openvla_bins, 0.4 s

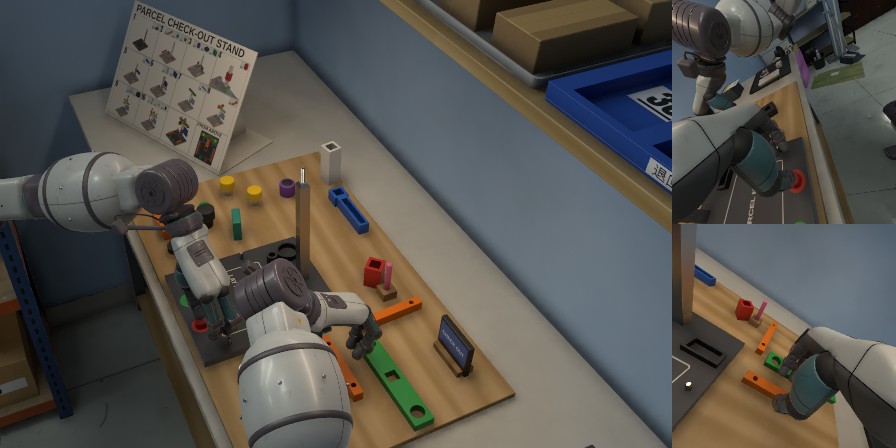R 6 217 1269, 3 74 67, 90 -31 31, 33, tips 21 31 153, 30 85 154, 5 84 154. L -230 172 1317, -2 77 63, -66 -48 57, 35, tips 21 -32 152, 30 -86 154, 5 -87 154. Base. Camera 1057, 3 -76 -65

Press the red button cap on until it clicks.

128 128 128 128 128 128 70 128 128 128 128 128 128 128 128 128 128 128 128 128 128 128 81 128 128 128 128 128 128 128 128 128 128 128 128
